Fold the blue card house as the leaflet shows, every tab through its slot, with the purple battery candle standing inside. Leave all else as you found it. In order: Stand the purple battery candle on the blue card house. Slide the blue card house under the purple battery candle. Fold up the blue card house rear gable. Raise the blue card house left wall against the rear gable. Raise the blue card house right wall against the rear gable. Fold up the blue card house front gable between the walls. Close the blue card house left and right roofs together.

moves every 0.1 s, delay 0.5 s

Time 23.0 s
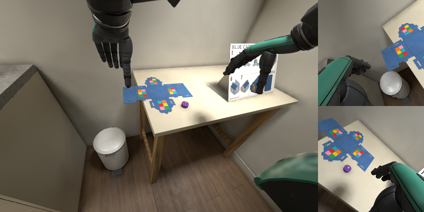C542 R567538336499600499460500592096t515488623i521606624m504606625r487607622l472604602e618502241 L477538331501600500540499408096t515512623i521394624m504394625r487393622l472396602e415506263

hold
Rm500498500
Ri498500500m500481499r500489501l500498501
Ri496500500m500456485r500458494l502476507
Ri495500500m502444462r502436467l506446496
Rm502457456r503448447l507438468
Ri498500500m502481468r502476454l504461454
Rm501495486r501496475l502487462
Rm500499493r500500493l500501484
Rm500500495l501500495
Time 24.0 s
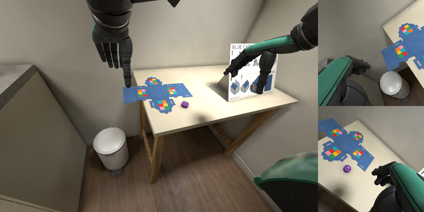C542 R567538336499600499460500592081t515488623i518606624m504563611r488565615l474579609e618502241 L477538331501600500540499408096t515512623i521394624m504394625r487393622l472396602e415506263

Rr500500498 Lt507496501i500497499m500499500
Rl501500498 Lt537473501i501491496m500491499r500496499
Lt558443487i503475486m500478495r498487495l497496497
Rl500500499 Lt551418467i505470479m500461483r496472485l494491493
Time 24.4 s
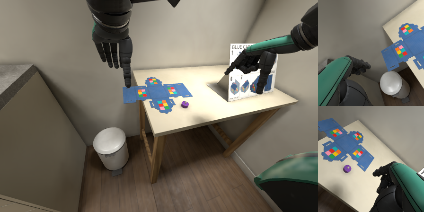C542 R567538336499600499460500592072t515488623i516605624m506543578r490540568l478539562e618502241 L477538331501600500540499408096t515512623i521394624m504394625r487393622l472396602e415506263

Lt512411453i505470475m500464479r496469480l490484486
Lt487436462i503484484r497478484l491484485
Lm501490491r498488489l493487486
Ll497494493
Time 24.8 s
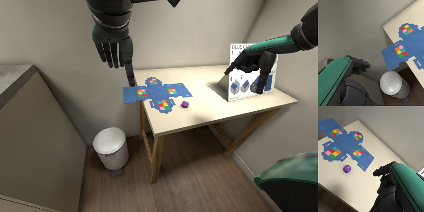C542 R567538336499600499460500592072t515488623i516605624m506544574r490540566l479539560e618502241 L477538331501600500540499408090t550490624i522386621m504384624r487389620l471395602e415506263

Lt492496499l498496495
Re504507503 Lm500499499l499498497
Re509518508 Lt496498500m500498498
R501500500e511525511 Lt499499499l499498497
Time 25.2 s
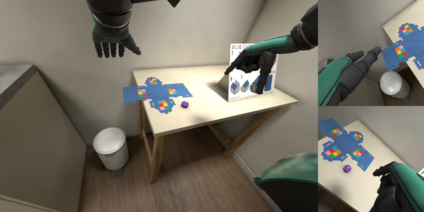C542 R567538336499600499460500592072t515488623i516605624m506544574r490540566l479539560e618502241 L477538331501600500540499408032t564401577i526360601m504348603r483358600l462380590e415506263

Re510527513
Re509526513 Ll500497497
Re506520510
Ll500498497
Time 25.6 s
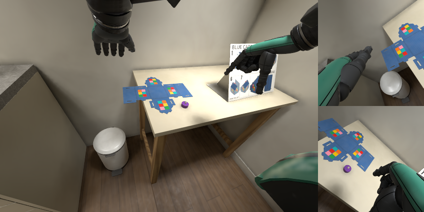C542 R567539336499600499460500592072t515488623i516605624m506544574r490540566l479539560e620506242 L477538331501600500540499408029t556397576i526360601m505346602r482355598l461379588e415506263

R500500499 Ll499499498
Ll499500500
Ll500501501
hold
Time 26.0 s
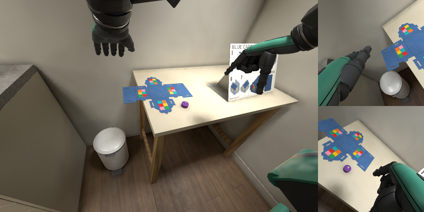C542 R567538336499600500460500592072t515488623i516605624m506544574r490540566l479539560e623516247 L477538331501600500540499408029t555396575i526360601m505346601r482355598l460377585e415506263

R494508507t500505501i499495501 L491504494500502500500
R484521519t500511501i499489501 L474513485499504500500
R475532527t500511501i500489501 L460520479498506500500
R472535530t500511500i500488497 L456522478498507500500e457516468
R473535530t500510495i500487488 L457522477498507499500
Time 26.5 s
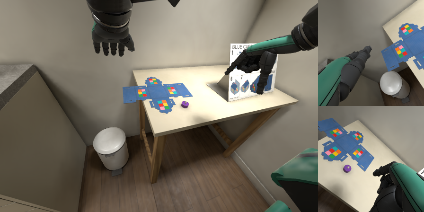C542 R567538336500600500460500592072t515488623i516605624m506544574r490540566l479539560e623516247 L477538331501600500540499408029t556396575i526360601m505346601r482355598l460377585e415506263

R475534530t500512487i500492491 L458521476498507500500
R475534530t500506492i500496492 L459521476498507500500
R474535530t500502495i500499496 L458522477498507500500
R474535530t500502497i500498498 L458522477498507500500e475516453
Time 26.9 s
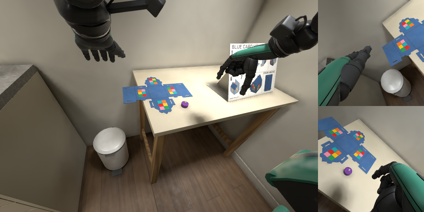C542 R560548344500600499460501592055t515498624i515594625m506544574r490540566l479539560e622517260 L465544324501600498534498406029t556396575i526360601m505346601r482355598l460378586e400511253

R474535530501501499500t498502496i500499498 L458522477498507500500
R480527523t500502496 L458521476498507500500
R490514511t500500498 L458522476498507500500
R498502503 L458521476498507500500
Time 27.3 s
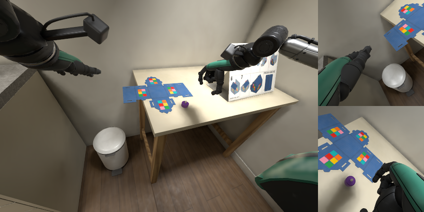C542 R549563357499600499460501591038t515511615i515583615m506544574r490540566l479539560e619526277 L447553313501600496524496403029t556396575i526360601m505346601r482355598l460378586e385520236

L459521476498507500500
L468516482498505500500
L484508491499502500500
hold
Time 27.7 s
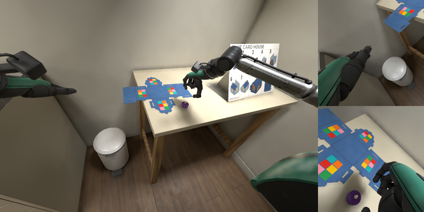C542 R539576367500600499460501592035t515513611i515581612m506544574r490540566l479539560e613537289 L429563303501600494513493401029t556396575i526360601m505346601r482355598l460378586e378528214

hold
hold
hold
hold
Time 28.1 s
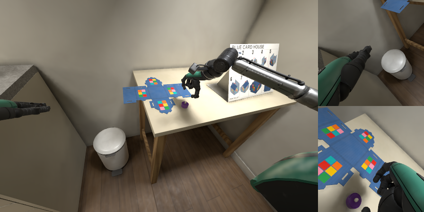C542 R539576368500600500460500592035t515512611i515581612m506544574r490540566l479539560e613537289 L414571295501600491505491400029t556396575i526360601m505346601r482355598l460378586e377531199

R500499500
hold
hold
hold
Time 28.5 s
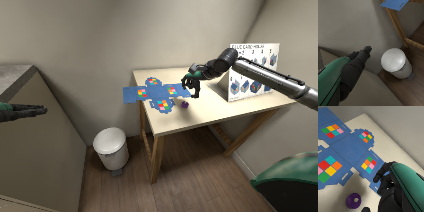C542 R539576368500600500460500592035t515512611i515581612m506544574r490540566l479539560e613537289 L414571294500600491505491400029t556396575i526360601m505346601r482355598l460378586e377531199

R500516498
R500532496
R500540497
R500538499
R501529500
R501518500
R500508500501500500500
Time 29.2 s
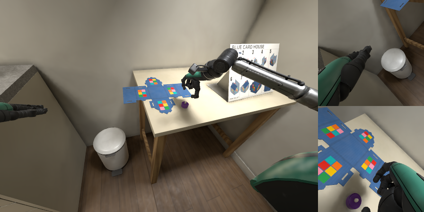C542 R539581367500600500460501592035t515512611i515581612m506544574r490540566l479539560e613537288 L414571294500600491505491400029t556396575i526360601m505346601r482355598l460378586e377531199

hold
hold
Rt501503497i501497496
R500502499t501505496i501495496
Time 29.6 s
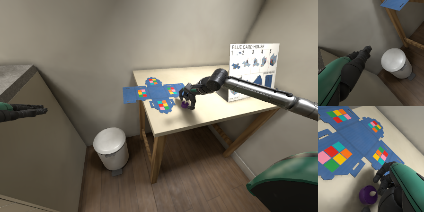C542 R539595367500600500460500592035t515512611i515581612m506544574r490540566l479539560e613539288 L414571294500600491505491401029t556396575i526360601m505346601r482355598l460378586e377531199

hold
Rt501505498i501496499
Rt501505500i501495500
Rt501505500i501495500
